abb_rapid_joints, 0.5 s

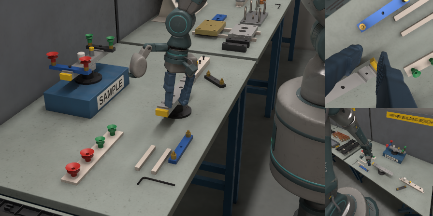R joints -15 25 126 9 23 56, 467 137 119, 10 9 -99, 75 65 13, 31. Torso joints 244. Base. Camera 52 1275 744, 32 -82 -47, -93 -35 -1
MoveAbsJ [-15.5,24.8,125.6,9.2,23.1,56.0], vmax, fine, tool0;
g_MoveTo 30.6;
Set_torso [243.9];
Set_base [0.0,0.0,0.0];

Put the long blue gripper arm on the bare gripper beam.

MoveAbsJ [-22.4,27.1,130.7,-6.9,14.8,111.9], vmax, fine, tool0;
Set_base [0.1,0.2,0.0];
